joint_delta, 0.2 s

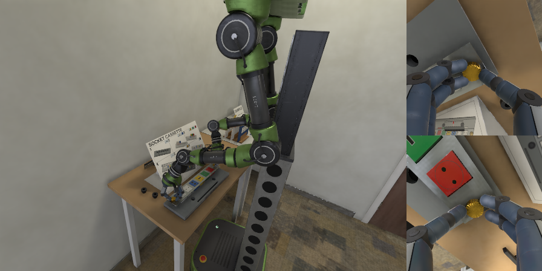R joints -23 -25 100 35 -92 61, 217 -100 868, 3 -1 -100, 73 -68 3, 20, tips 0 -19 143, 12 16 146, -12 21 146. L joints 1 -29 101 -34 -47 -121, 296 268 865, -2 -2 -100, 74 67 -3, 13, tips 0 14 144, 12 -17 146, -12 -14 145. Torso joints 834. Base. Camera -80 851 1568, 34 -82 -46, -91 -41 6

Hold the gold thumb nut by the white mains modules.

R447540473404365304502t500495502i500500500m500496500 L505497502503504488487t500476488i500527486m500518492 B500500500
